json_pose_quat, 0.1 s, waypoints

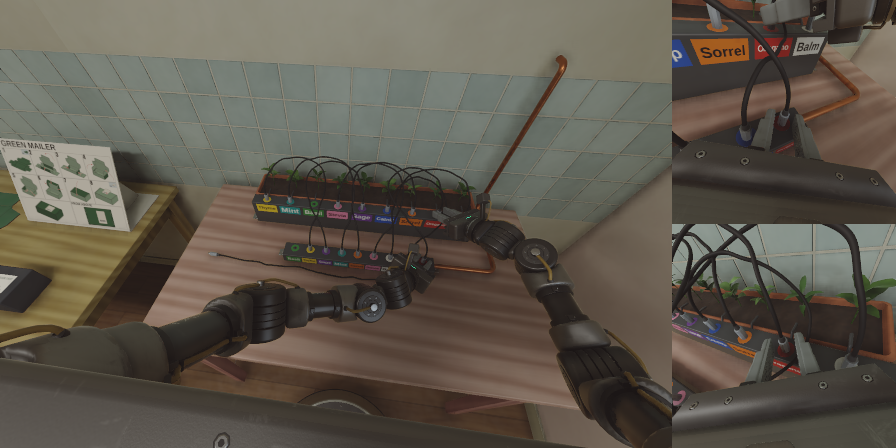R 697 -249 123, 77 44 -45, 50 -87 0, 29. L 559 -199 54, 72 -51 -47, -58 -82 0, 25. Base. Camera 125 9 734, 62 8 -78, 12 -99 0
{"right": {"position": [0.697, -0.249, 0.123], "rotation": [0.134, -0.824, -0.220, -0.505], "gripper": 0.029}, "left": {"position": [0.559, -0.199, 0.054], "rotation": [0.155, 0.817, -0.260, 0.491], "gripper": 0.025}, "base": [0.000, 0.000, 0.000]}

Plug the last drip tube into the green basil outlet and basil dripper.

{"right": {"position": [0.681, -0.252, 0.171], "rotation": [0.036, -0.821, -0.209, -0.530]}, "left": {"position": [0.539, -0.184, 0.103], "rotation": [0.096, 0.793, -0.344, 0.493]}, "base": [0.000, 0.000, 0.001]}
